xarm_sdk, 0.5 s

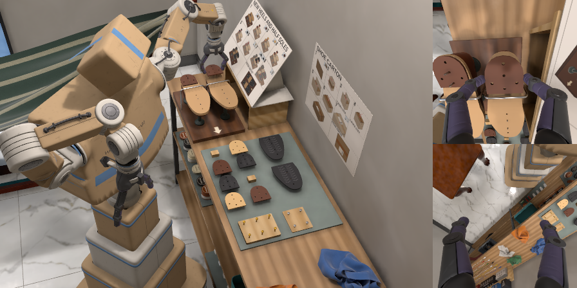R 279 -238 500, 0 0 -100, 0 100 0, 126, tips 0 -74 146, 0 74 147. L -54 750 168, 1 -1 -100, 66 75 0, 67, tips 0 41 146, 0 -43 147. Base. Camera 897 -883 1619, -35 61 -72, 86 51 1
right.set_servo_cartesian([278.9, -237.6, 500.3, -179.9, -0.1, -180.0])
right.set_gripper_position(850)
right.move_thumb(0.0, -74.4, 146.1)
right.move_index(0.0, 73.7, 146.7)
left.set_servo_cartesian([-54.4, 749.8, 168.4, -179.9, 0.5, 138.4])
left.set_gripper_position(453)
left.move_thumb(0.0, 41.0, 146.0)
left.move_index(0.0, -42.9, 146.7)
base.move(0.0, 0.0, 0.0)

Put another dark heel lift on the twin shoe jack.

right.set_servo_cartesian([278.9, -238.4, 500.2, -179.9, 0.0, -180.0])
right.move_index(0.0, 73.6, 146.8)
left.set_servo_cartesian([-54.6, 749.9, 166.6, -180.0, 0.0, 138.5])
left.set_gripper_position(356)
left.move_thumb(0.0, 37.1, 145.8)
left.move_index(0.0, -37.3, 146.5)
